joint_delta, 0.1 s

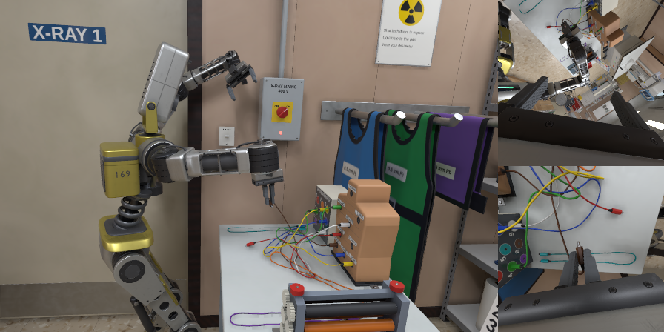R joints 105 47 -102 110 -90 87 -17, 438 -204 978, 12 -9 -99, -97 19 -13, 11. L joints 143 20 -118 48 0 94 -111, 438 46 1391, -10 -78 -62, 51 -58 64, 110. Torso joints 399. Base. Camera -197 -1172 1385, 47 85 -23, 88 -48 4

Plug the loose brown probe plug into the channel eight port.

R488483495481480494408489 L501500500501500500500500 B500500500
